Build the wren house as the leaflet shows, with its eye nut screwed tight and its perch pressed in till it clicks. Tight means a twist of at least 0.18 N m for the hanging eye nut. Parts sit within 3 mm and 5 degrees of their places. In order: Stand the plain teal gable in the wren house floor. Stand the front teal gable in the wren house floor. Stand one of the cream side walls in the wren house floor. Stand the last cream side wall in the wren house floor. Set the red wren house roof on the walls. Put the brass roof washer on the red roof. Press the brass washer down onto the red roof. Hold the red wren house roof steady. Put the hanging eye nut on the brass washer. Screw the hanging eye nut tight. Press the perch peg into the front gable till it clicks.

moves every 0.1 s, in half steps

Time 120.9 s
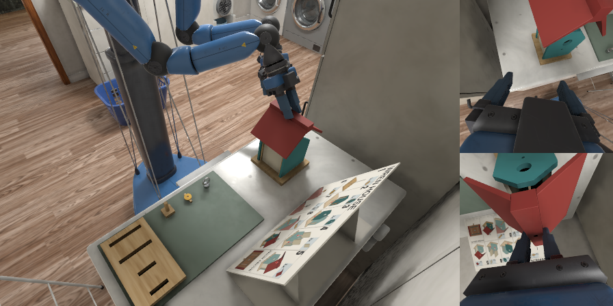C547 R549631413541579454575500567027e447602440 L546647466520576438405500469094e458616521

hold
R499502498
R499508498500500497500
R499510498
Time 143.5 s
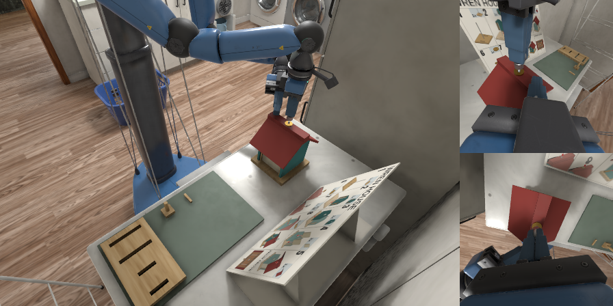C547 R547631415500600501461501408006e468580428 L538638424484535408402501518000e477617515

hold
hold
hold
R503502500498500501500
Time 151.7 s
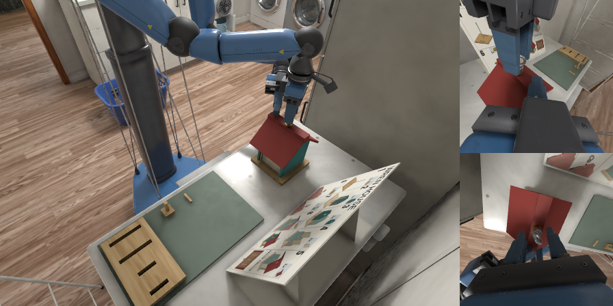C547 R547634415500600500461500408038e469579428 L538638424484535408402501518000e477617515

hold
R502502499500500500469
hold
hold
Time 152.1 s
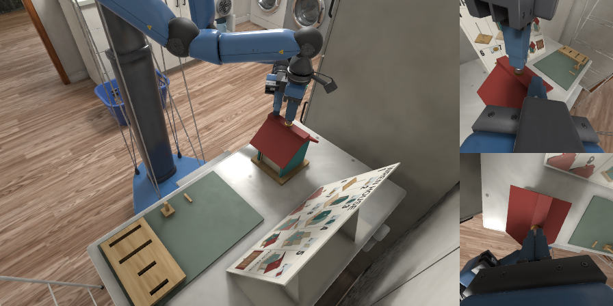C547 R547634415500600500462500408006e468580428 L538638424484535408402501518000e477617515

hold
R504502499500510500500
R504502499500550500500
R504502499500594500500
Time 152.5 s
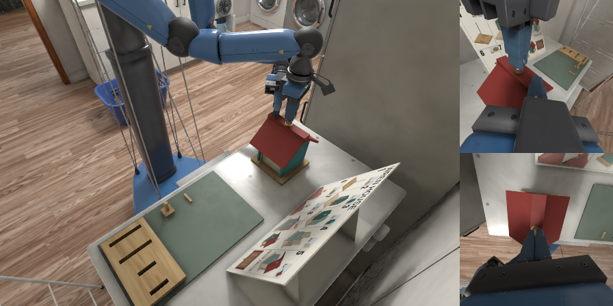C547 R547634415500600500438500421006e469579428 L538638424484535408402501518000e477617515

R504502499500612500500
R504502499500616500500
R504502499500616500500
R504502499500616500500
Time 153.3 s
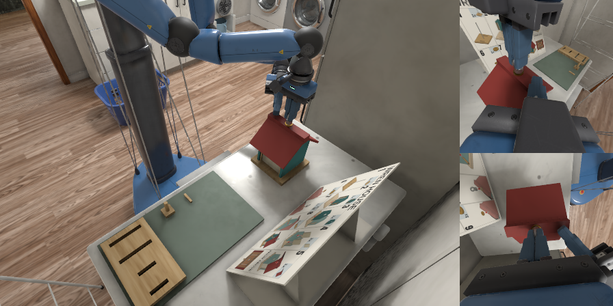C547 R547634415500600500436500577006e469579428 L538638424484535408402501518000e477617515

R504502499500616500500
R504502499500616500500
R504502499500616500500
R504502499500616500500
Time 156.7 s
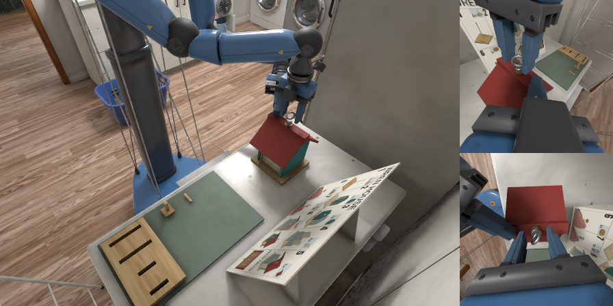C547 R547634415501600500584500446042e468580428 L538638424484535408402501518000e477617515

R502500499498384501500
R502502499498384501500
R502502499501384502500
R503502498501384502500
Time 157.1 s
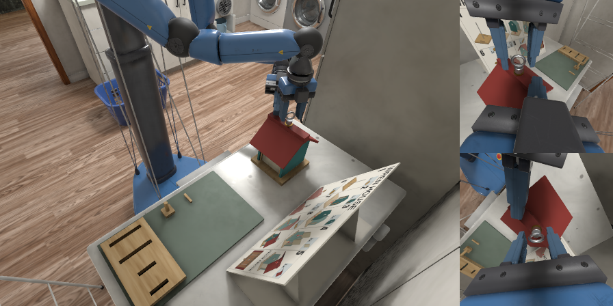C547 R547634415500600500595500532042e468580428 L538638424484535408402501518000e477617515

R503502498500384500500
R502502499500384500500
R502502499500384500500
R504500499500384500500
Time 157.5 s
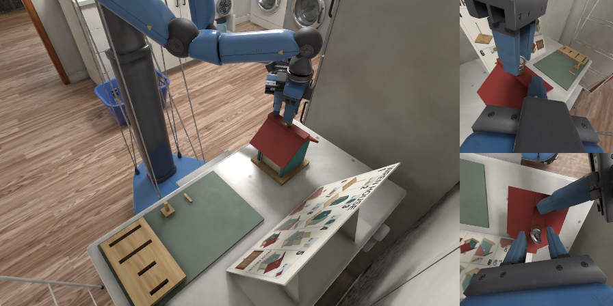C547 R547634415500600500534500594042e468580428 L538638424484535408402501518000e477617515

R504502499500386500500
R503502498498384501500
R502502499498384501500
R502500499500384500500
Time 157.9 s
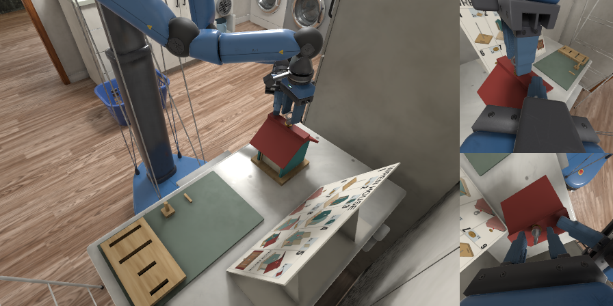C547 R547634415500600500448500586042e468580428 L538638424484535408402501518000e477617515

R502502499500384500500
R503502498500384500500
R503502498500384500500
R503502498498384501500
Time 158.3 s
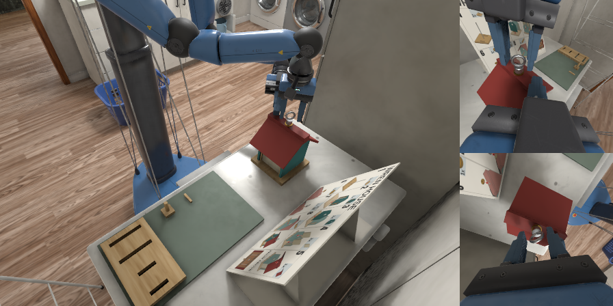C547 R547634415500600500401500513042e468580428 L538638424484535408402501518000e477617515

R502502499498384501500
R503500500500384500500
R503502498501384502500
R503502498500386500500
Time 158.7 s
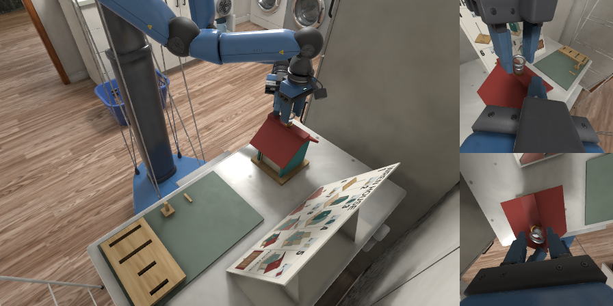C547 R547634415500600500428500430042e469579428 L538638424484535408402501518000e477617515

R503502498500394500460
R502502499500434500460
R503500500500478500460
R502502499500496500466
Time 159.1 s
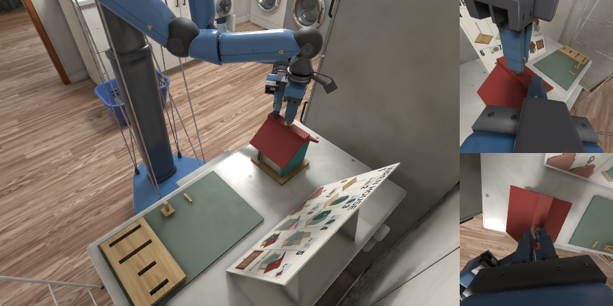C547 R547634415500600500462500408013e468580428 L538638424484535408402501518000e477617515

hold
hold
R504502499500510500500
R504502499500550500500
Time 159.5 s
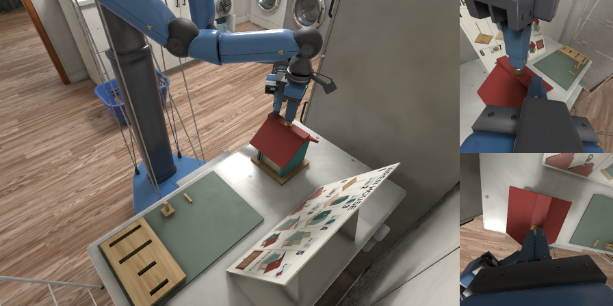C547 R547634415500600500454500411006e468580428 L538638424484535408402501518000e477617515

R504502499500594500500
R504502499500612500500
R504502499500616500500
R504502499500616500500
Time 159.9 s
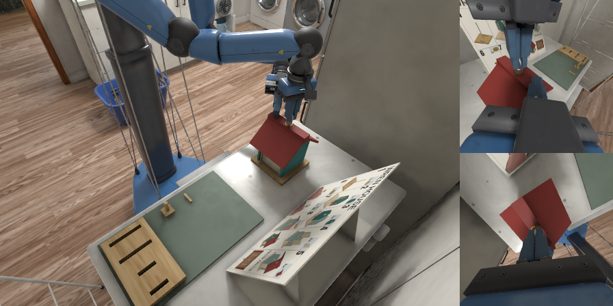C547 R547634415500600499403500476006e469580428 L538638424484535408402501518000e477617515

R504502499500616500500
R504502499502616499500
R504502499502616499500
R504502499500616500500
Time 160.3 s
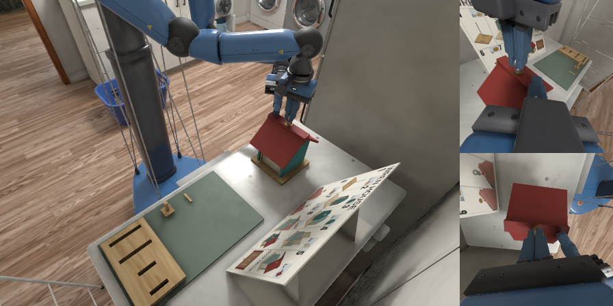C547 R547634415500600499421500561006e469579428 L538638424484535408402501518000e477617515

R504502499500616500500
R504502499502616499500
R504502499502616499500
R504502499500616500500
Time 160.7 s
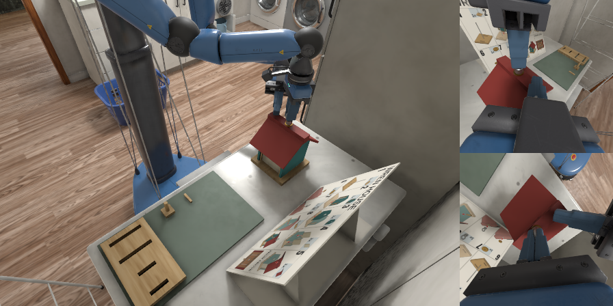C547 R547634415499600500498500600006e469579428 L538638424484535408402501518000e477617515

R504502499500616500500
R504502499500616500500
R504502499499616498500
R504502499499616498500
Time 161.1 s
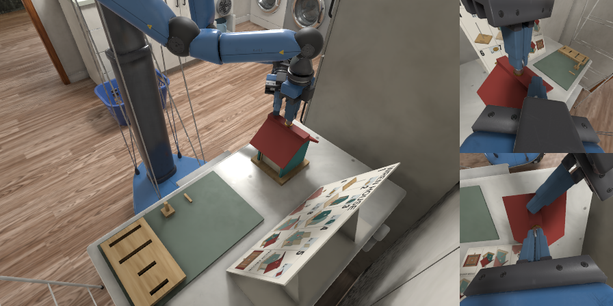C547 R547634415499600500577500564006e469579428 L538638424484535408402501518000e477617515

R504502499499616498500
R504502499499616498500
R504502499499616498500
R504502499500616500500
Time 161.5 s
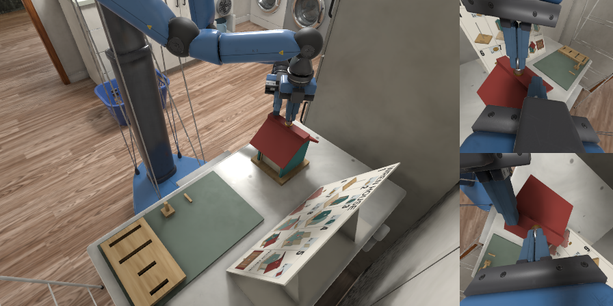C547 R547634415500600500598500480006e469579428 L538638424484535408402501518000e477617515

R504502499500616500500
R504502499500618500500
R504502499500616500500
R504502499500616500500
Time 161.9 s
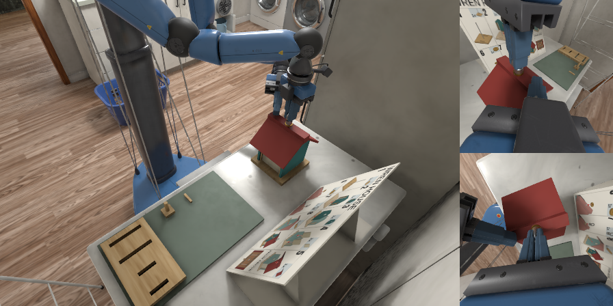C547 R547634415500600500545500411006e469579428 L538638424484535408402501518000e477617515

R504502499500608500500
R504502499500566500500
R504502499500522500500
hold
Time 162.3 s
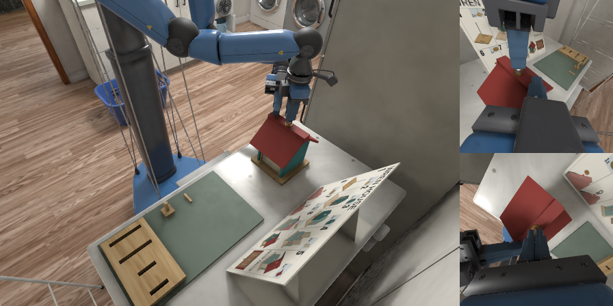C547 R547634415500600500506500400006e468580428 L538638424484535408402501518000e477617515

hold
R504502499500500500536
hold
hold
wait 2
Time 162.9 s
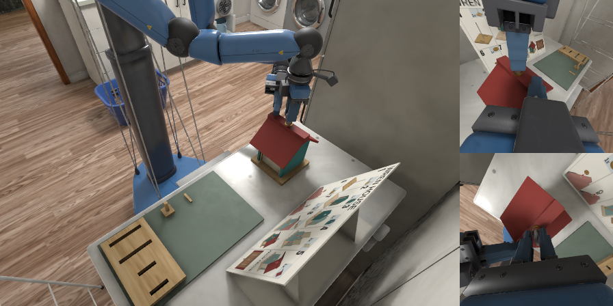C547 R547634415500600500505500400025e468580428 L538638424484535408402501518000e477617515

hold
hold
hold
R502502499500490500500
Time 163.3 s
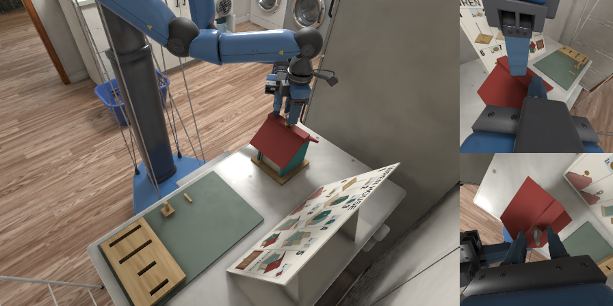C547 R547634415500600500506500400042e468580428 L538638424484535408402501518000e477617515

R502502499500450500500
R503502498498406501500
R503502498498388501500
R502500499501384502500
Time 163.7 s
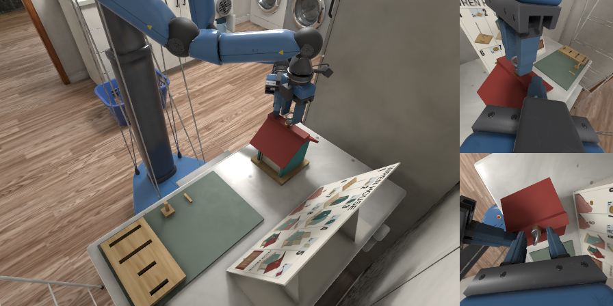C547 R547635415500600499561499421042e468580428 L538638424484535408402501518000e477617515

R502500499501384502500
R503502498500384500500
R503502498500384500500
R502502499500384500500
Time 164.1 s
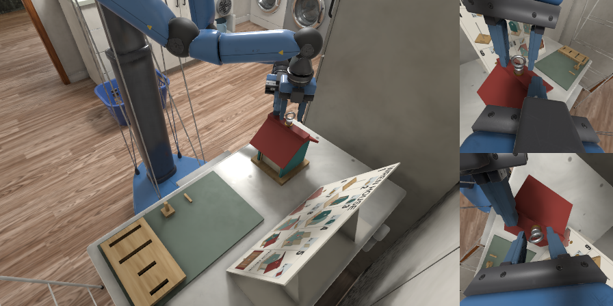C547 R547634415500600500600500498042e468580428 L538638424484535408402501518000e477617515

R502502499500384500500
R502502499501384502500
R504500499501384502500
R504502499500384500500
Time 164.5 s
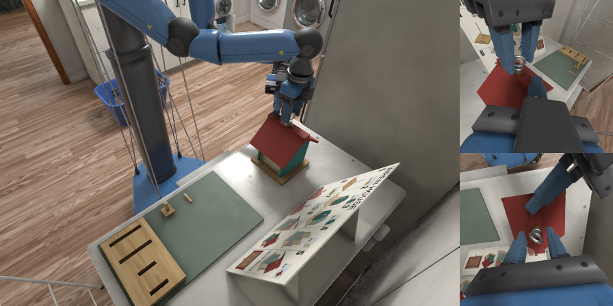C547 R547634415500600500563500577042e469579428 L538638424484535408402501518000e477617515

R503502498500384500500
R502502499500384500500
R502502499500386500500
R502502499498386501500
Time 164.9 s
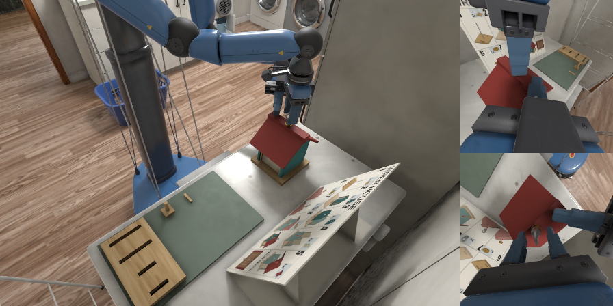C547 R547635415500600500479500598042e468580428 L538638424484535408402501518000e477617515

R503500498500384500500
R503502498500382500500
R503502498500384500500
R503502500500384500500
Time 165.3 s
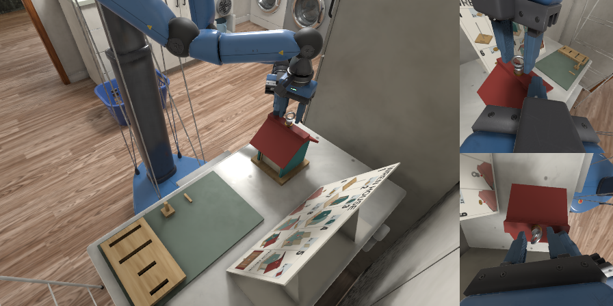C547 R547635415500600500411500545042e469579428 L538638424484535408402501518000e477617515

R503500498500384500500
R502502499500384500500
R502502499500384500500
R502502499500384500500
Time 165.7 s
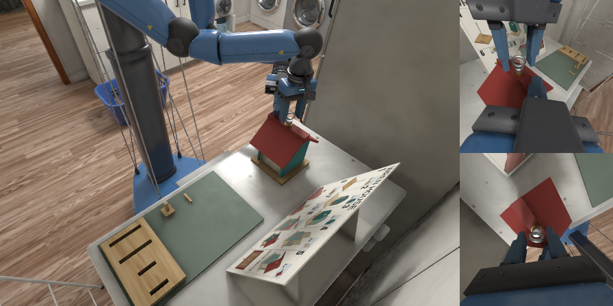C547 R547634415500600500409500458042e468580428 L538638424484535408402501518000e477617515

R503502498500384500500
R503502498500392500460
R503502498500434500460
R503502498500478500460
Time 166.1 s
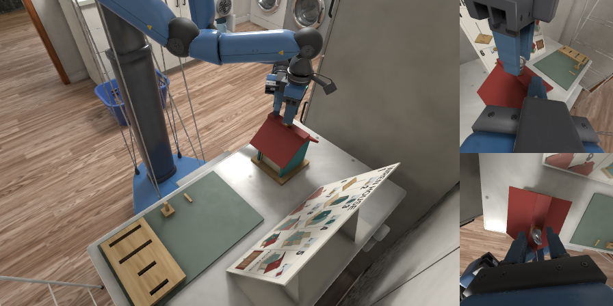C547 R547635415500600500461500408035e469580428 L538638424484535408402501518000e477617515

R503502500500498500465
R503500500
hold
R504500499500508500500
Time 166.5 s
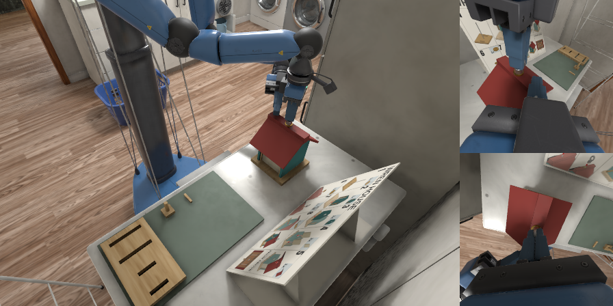C547 R547635415500600500461500408006e468580428 L538638424484535408402501518000e477617515

R504500499500550500500
R504502499500594500500
R504502499500612500500
R504502499500616500500
